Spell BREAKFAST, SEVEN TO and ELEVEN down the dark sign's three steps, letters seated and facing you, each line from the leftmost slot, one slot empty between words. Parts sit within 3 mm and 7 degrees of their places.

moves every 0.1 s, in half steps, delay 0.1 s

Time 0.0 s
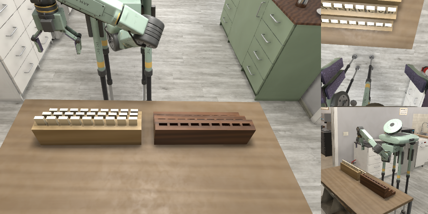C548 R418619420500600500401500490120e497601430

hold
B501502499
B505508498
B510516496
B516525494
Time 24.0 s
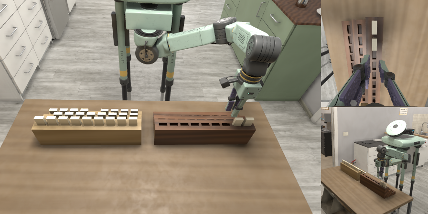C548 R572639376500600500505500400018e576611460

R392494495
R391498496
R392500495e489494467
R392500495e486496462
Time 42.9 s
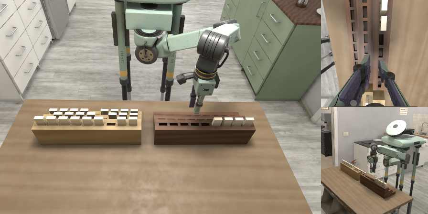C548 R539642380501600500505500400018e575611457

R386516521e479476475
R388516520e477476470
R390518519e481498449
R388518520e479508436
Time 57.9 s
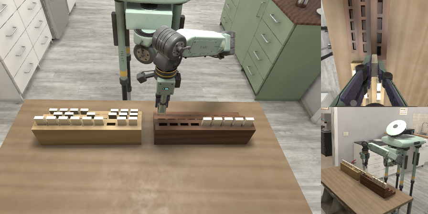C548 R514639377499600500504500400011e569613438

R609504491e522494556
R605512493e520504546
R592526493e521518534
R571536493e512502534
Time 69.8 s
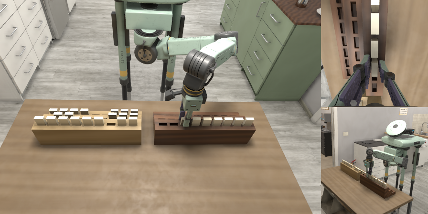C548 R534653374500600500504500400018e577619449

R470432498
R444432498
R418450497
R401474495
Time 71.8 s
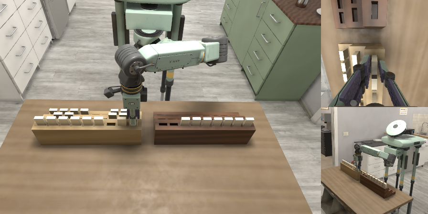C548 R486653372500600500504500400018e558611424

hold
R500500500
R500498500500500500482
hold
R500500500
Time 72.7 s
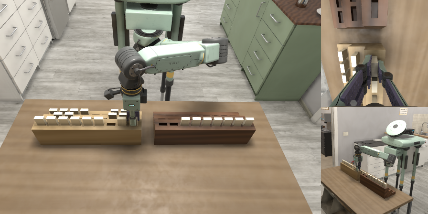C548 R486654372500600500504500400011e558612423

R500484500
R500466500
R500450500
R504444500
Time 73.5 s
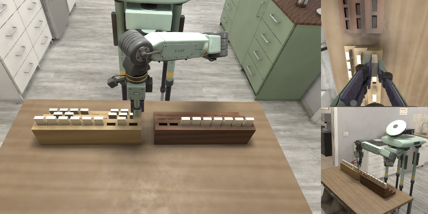C548 R492641372500600500504500400011e559608427

R605500504
R602506503
R591520505
R577532503
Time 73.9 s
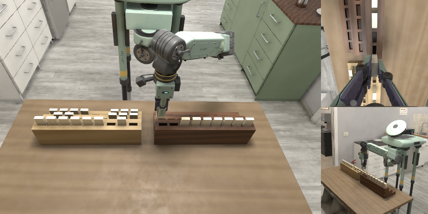C548 R513640373500600500504500400011e568613437

R547538502e520508532
R516532500e505486527
R500518500e500484516
Re499494507
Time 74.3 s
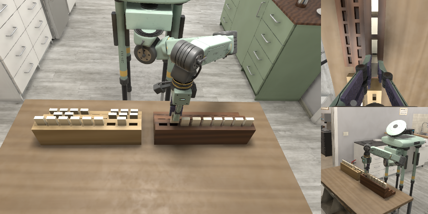C548 R524647374500600500504500400011e573615444

hold
hold
R500500500
R500506500
R500510500
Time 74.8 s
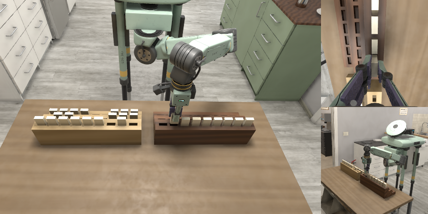C548 R524648374500600500504500400011e573614445

R500512500
R500510500
R500510500
R500512500
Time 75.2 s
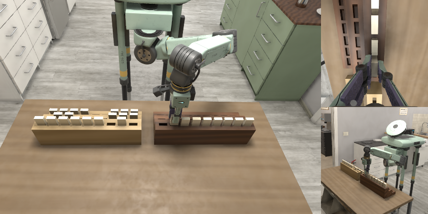C548 R524650374500600500504500400011e573615445

R500512500
R500512500
R500510500
R500510500
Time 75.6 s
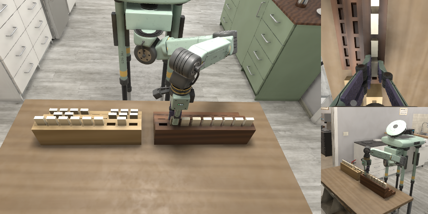C548 R524653374500600500504500400011e574616445

hold
R500502500
hold
hold
R500502500500500500510
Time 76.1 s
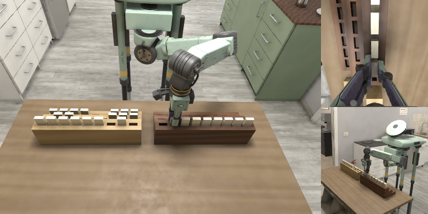C548 R524654374500600500504500400011e574617445

R500502500500500500507
hold
hold
R500490500
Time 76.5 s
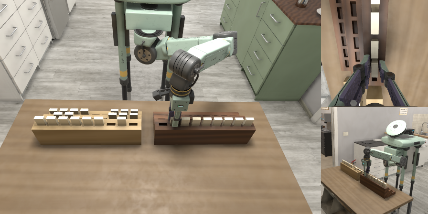C548 R524654374500600500504500400018e574617445

R500472500
R490450499
R471432497
R443434497
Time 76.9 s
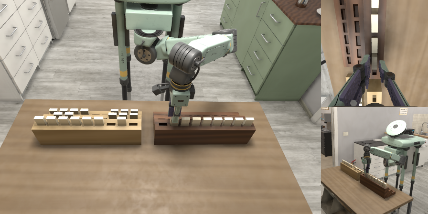C548 R522647374500600500504500400018e573614445

R418450497
R402474496
R392486495
R395496496
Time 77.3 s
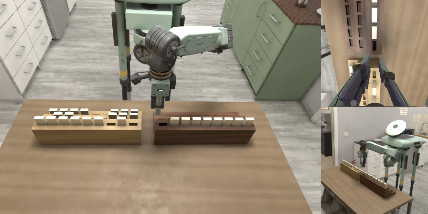C548 R504637373500600500504500400018e564606437

R395500496e451498436
R400508496e453510435
R409524495
R436532496
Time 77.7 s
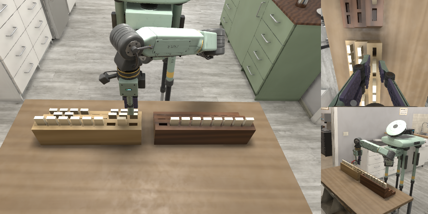C548 R482638372501600500504500400018e553604424

R470534498
R493528499
hold
hold
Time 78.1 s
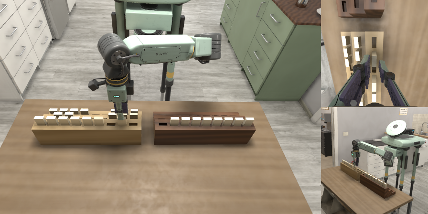C548 R476645372501600500504500400018e549606419

hold
hold
R498526501
R499550503
R501548502
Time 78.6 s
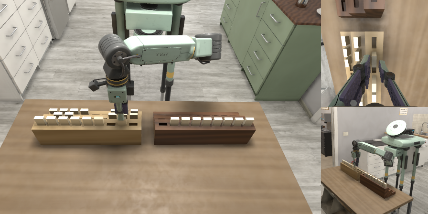C548 R476647372500600500504500400018e550607419

R500534500
R500516500
hold
hold
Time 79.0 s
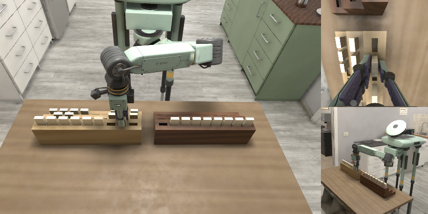C548 R476654372500600500504500400018e552610418

R500498500500500500482
hold
hold
hold
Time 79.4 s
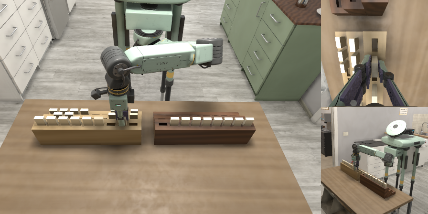C548 R476654372500600500504500400012e552610418

hold
hold
R500498500
R500484500
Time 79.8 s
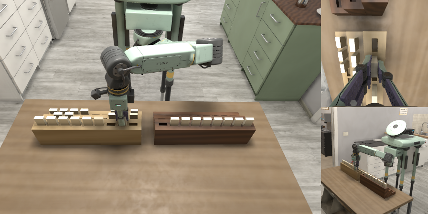C548 R476654372500600500504500400011e552610418

R500466500
R500450500
R503444501
R528456501
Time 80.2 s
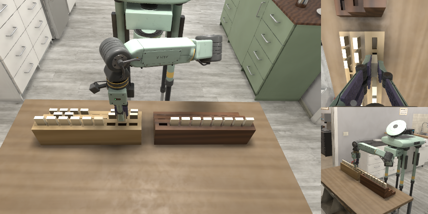C548 R476646372500600500504500400011e551607419

R556468502
R582484503
R596492505
R602500503
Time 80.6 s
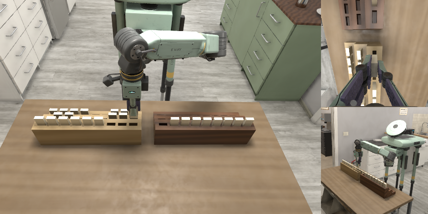C548 R490640372500600500504500400011e556606425

R602506503
R591520505
R575532504
R544536501
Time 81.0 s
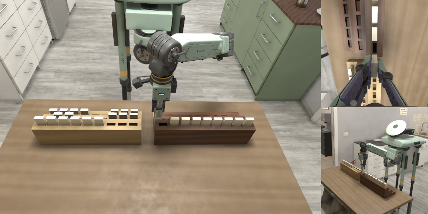C548 R510643373500600500504500400011e567612435

R516532500
R502520499
hold
hold
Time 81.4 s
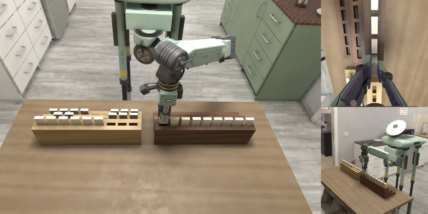C548 R514648373500600500504500400011e570617437

hold
R498502501
R498506501
R501510502
R501512502
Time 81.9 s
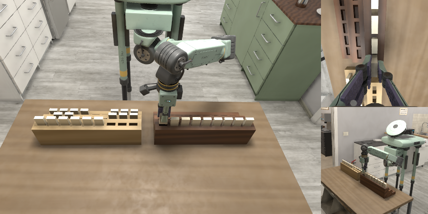C548 R514649374500600500504500400011e570617437

R500512500
R500512500
R500512500
R500512500
